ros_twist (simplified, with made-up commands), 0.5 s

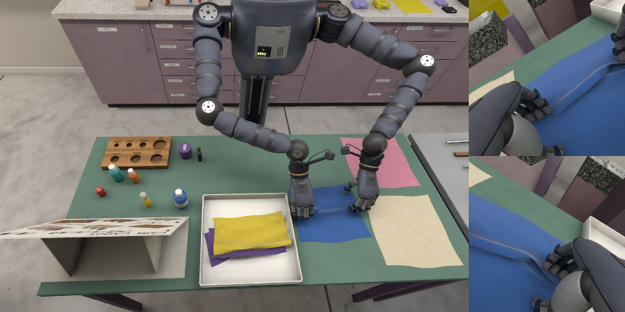R 615 96 16, 4 18 -98, 100 -1 4, 41, tips 15 20 124, 21 75 125, 4 76 125, -12 75 122, -27 77 109. L 596 261 17, 4 -18 -98, -100 1 -4, 45, tips 15 -15 125, 21 -75 126, 4 -75 125, -13 -76 121, -28 -77 109. Base. Camera 978 -198 826, -59 6 -80, 6 100 3

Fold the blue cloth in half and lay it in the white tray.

right_twist: {linear: {x: 0.013, y: -0.001, z: -0.002}, angular: {x: 0.00, y: -0.04, z: 0.00}}
right_gripper: {position: 0.029}
right_thumb: {thumb_x: 0.000, thumb_y: 0.007, thumb_z: 0.002}
right_index: {index_x: 0.000, index_y: -0.013, index_z: 0.000}
right_middle: {middle_x: 0.000, middle_y: -0.014, middle_z: -0.001}
right_ring: {ring_x: 0.000, ring_y: -0.011, ring_z: 0.000}
right_little: {little_x: 0.000, little_y: -0.011, little_z: 0.000}
left_twist: {linear: {x: 0.012, y: 0.000, z: 0.002}, angular: {x: -0.01, y: -0.03, z: 0.00}}
left_gripper: {position: 0.029}
left_thumb: {thumb_x: 0.000, thumb_y: -0.011, thumb_z: 0.000}
left_index: {index_x: 0.000, index_y: 0.014, index_z: 0.000}
left_middle: {middle_x: 0.001, middle_y: 0.014, middle_z: 0.000}
left_ring: {ring_x: 0.000, ring_y: 0.014, ring_z: 0.000}
left_little: {little_x: 0.000, little_y: 0.015, little_z: 0.000}
cmd_vel: {linear: {x: 0.000, y: 0.000}, angular: {z: 0.000}}
